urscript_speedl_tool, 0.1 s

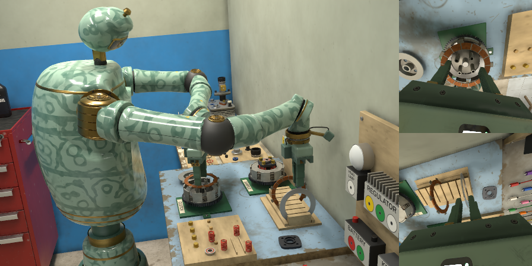R 245 536 1147, 1 100 0, 13 0 -99, 16. L -38 579 1307, 0 100 1, -24 1 -97, 64. Base. Camera 1519, -2 31 95, 100 7 0

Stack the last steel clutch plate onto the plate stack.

speedl(in_tool([-0.009, -0.006, 0.020, 0.00, 0.00, 0.00]), a=5) # right
rq_move(217) # right
speedl(in_tool([-0.001, 0.000, 0.020, 0.00, 0.00, 0.00]), a=5) # left
rq_move(99) # left
set_base([0.000, 0.000, 0.00])
